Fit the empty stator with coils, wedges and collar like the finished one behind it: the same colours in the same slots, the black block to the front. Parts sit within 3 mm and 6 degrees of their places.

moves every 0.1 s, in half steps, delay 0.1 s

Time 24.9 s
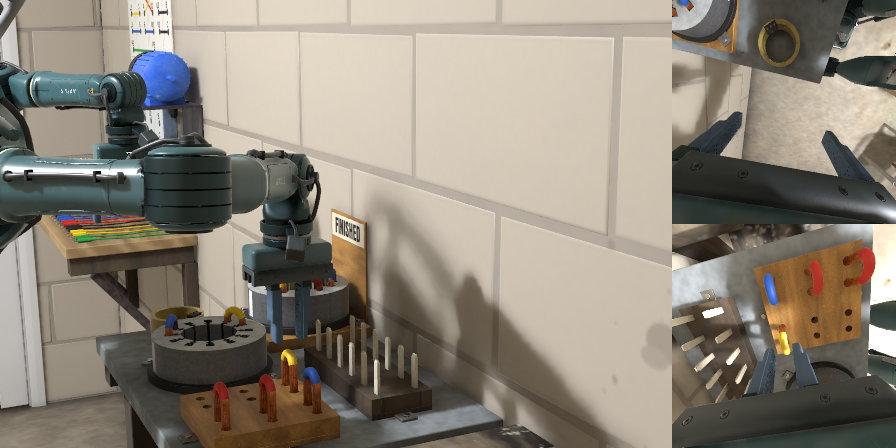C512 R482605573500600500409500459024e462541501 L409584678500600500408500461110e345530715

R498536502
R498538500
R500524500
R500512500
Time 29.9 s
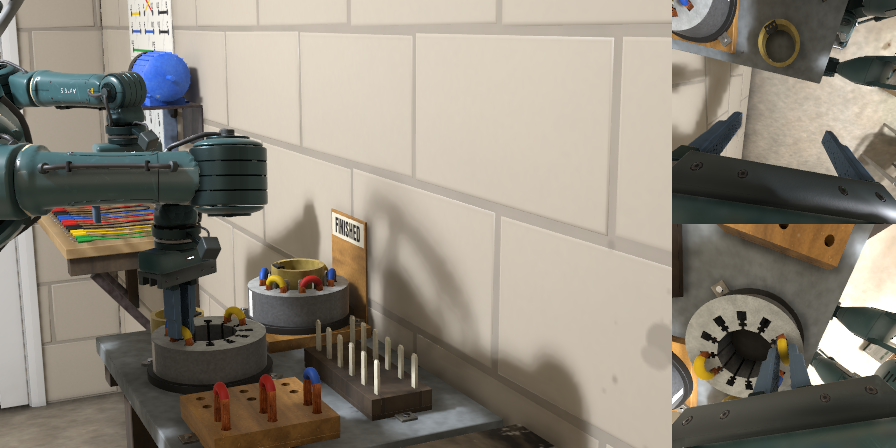C512 R441611599500600500442500419022e469543530 L409584678500600500408500461110e345530715

hold
R500496500
R500484500
R500470500
R500458500
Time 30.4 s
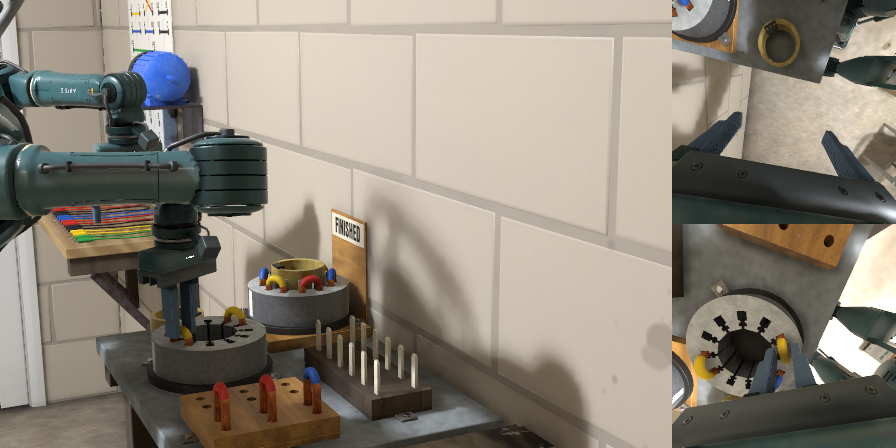C512 R441610599500600501442500419021e469543530 L409584678500600500408500461110e345530715

R502456496500502500503
R512466469500508500500
R523482438498518500500e490484430
R532494413498522500500e481488401
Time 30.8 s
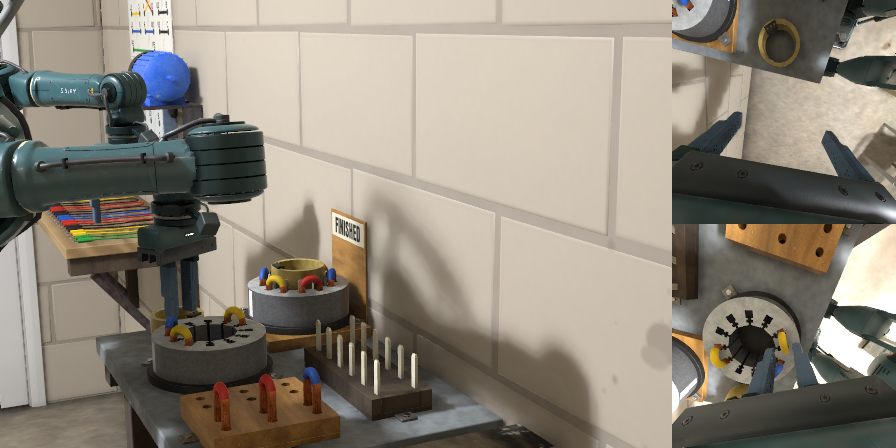C512 R442602597500600501440500420024e469539526 L409584678500600500408500461110e345530715

R535500401500524500500
R536502399500524500500
R538504400498526500500
R538508400498526500500
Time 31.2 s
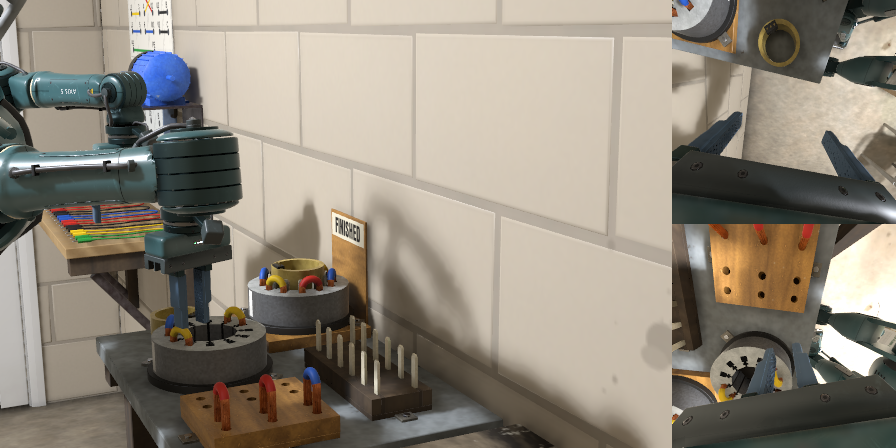C512 R450601578500600501427500432024e463538504 L409584678500600500408500461110e345531715

R538510398498524500500
R538510398498524500500
R535512403500524500500e427508421
R529512419500524500500
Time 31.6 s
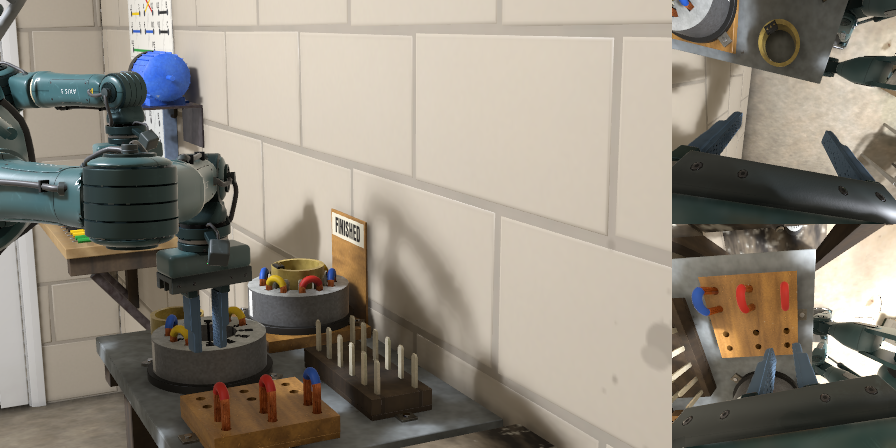C512 R458603556500600500416500446024e449542482 L409584678500600500408500461110e345531715

R523508438498522500500
R512506467498512500500
R505502489
hold
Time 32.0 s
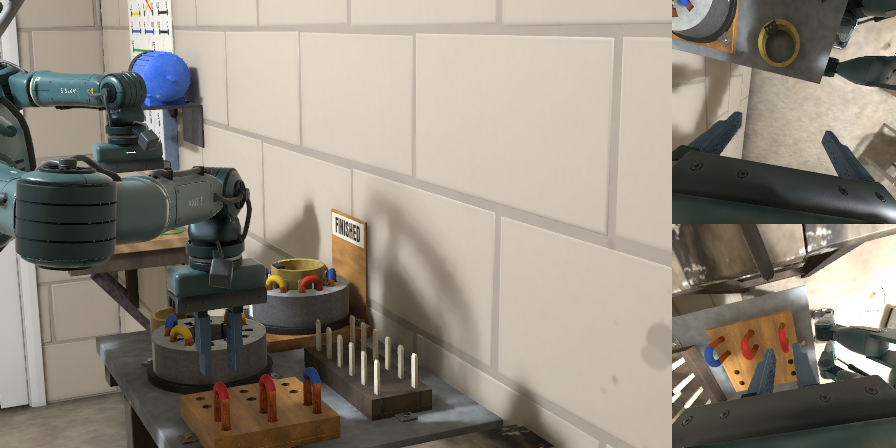C512 R463605543500600500409500459024e438543472 L409584678500600500408500461110e345530715

hold
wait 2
R502500502
hold
hold
